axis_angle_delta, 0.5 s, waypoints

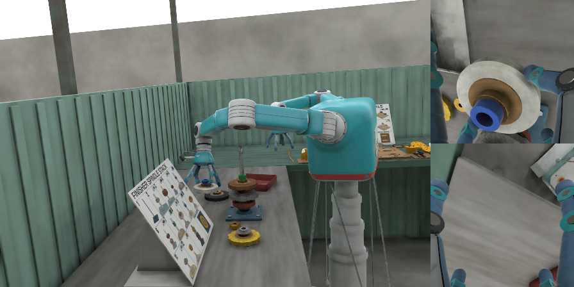R 394 -351 915, 1 0 -100, 1 100 0, 126, tips 0 -73 123, 73 0 123, 0 72 123, -72 0 123. L 495 393 908, -6 32 -95, 88 -43 -20, 60, tips 0 37 123, 85 0 117, 0 -37 122, -76 0 122. Base. Camera -199 1695 1324, 43 -89 -17, -90 -42 -7

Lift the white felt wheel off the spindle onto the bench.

right position: 0.0 0.0 0.0; thumb: 0.0 0.0 0.0; index: -0.1 0.0 0.0; middle: 0.0 0.0 0.0; ring: 0.0 0.0 0.0
left position: 0.1 0.0 -4.9; rotation: 0.02 0.06 1.00 1.6; gripper: 4.6; thumb: 0.0 -3.1 -1.3; index: 0.1 0.0 0.0; middle: 0.0 4.1 -2.1; ring: 0.0 0.0 0.0
base: 0.0 0.0 0.0
